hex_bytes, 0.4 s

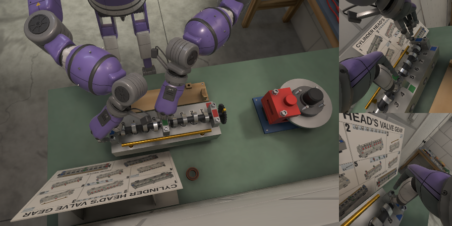R -166 699 191, 0 100 0, -85 0 -52, 8, tips 14 30 124, 16 64 126, 7 42 71, -10 40 65. L 0 701 278, 0 100 0, 33 0 94, 9, tips 15 -29 125, 15 -64 125, 7 -43 70, -10 -40 65. Base. Camera 868, 2 93 36, 100 -3 0

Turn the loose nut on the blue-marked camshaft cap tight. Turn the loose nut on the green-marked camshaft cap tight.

7577D472A7FB8044DFCE88087A68097F685D8017F480C80680080080075C86173B7FF8006E2CC680285B80080579C80180280682780080180D800800800
